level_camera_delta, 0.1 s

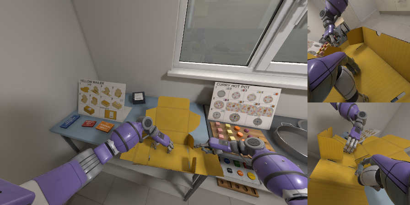R 302 587 303, -30 95 10, -81 -31 50, 0, tips 33 78 94, 29 110 122, 5 40 64, -10 37 59. L 51 598 323, 1 100 0, -97 1 24, 64, tips 14 -5 124, 21 -84 125, 4 -84 125, -12 -86 122. Base. Camera 1395, 0 60 80, 100 0 0

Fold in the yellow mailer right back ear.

R500485501500500500500i500500500m500500500r500500500 L498511498499500499498t501496500i500498500m500499500r500500500
